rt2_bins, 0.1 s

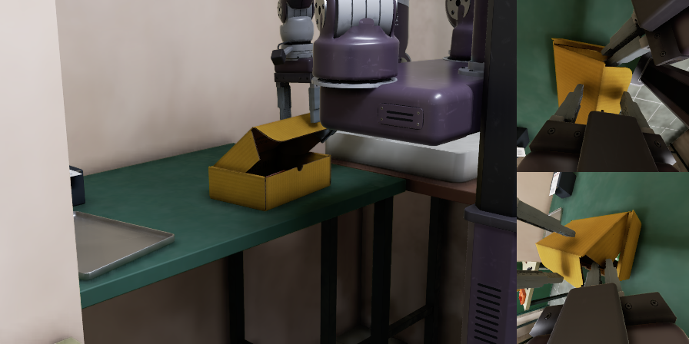R 389 -122 118, 36 68 -64, 45 -73 -52, 12. L 393 -58 166, -6 0 -100, -99 -9 5, 70. Base. Camera -617 1068 443, 69 -68 -26, -71 -71 -1

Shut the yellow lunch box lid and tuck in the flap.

0 128 128 128 128 128 128 226 129 128 125 127 127 130 66 128 128 128
